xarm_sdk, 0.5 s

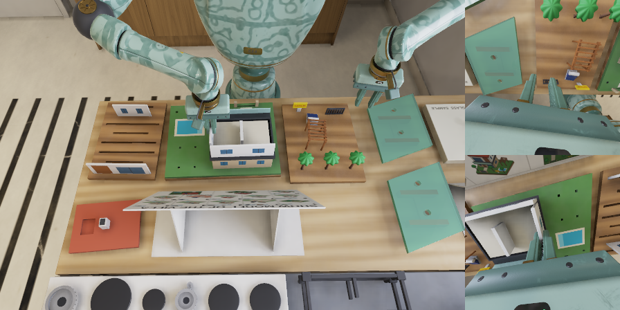R 426 -91 146, 2 1 -100, 15 -99 0, 5. L 299 338 172, 0 0 -100, -8 -100 0, 26. Base. Camera 915 48 878, -49 -8 -87, -13 99 -2
right.set_servo_cartesian([425.7, -90.7, 145.8, -179.7, -1.4, 8.9])
right.set_gripper_position(41)
left.set_servo_cartesian([299.4, 338.3, 171.7, -179.9, -0.3, -4.4])
left.set_gripper_position(200)
base.move(0.0, 0.0, 0.0)

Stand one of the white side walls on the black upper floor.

right.set_servo_cartesian([428.7, -90.0, 140.2, -179.9, 0.0, 8.9])
right.set_gripper_position(3)
left.set_servo_cartesian([299.4, 338.3, 171.8, -179.9, -0.3, -4.4])
base.move(0.0, -0.1, 0.0)
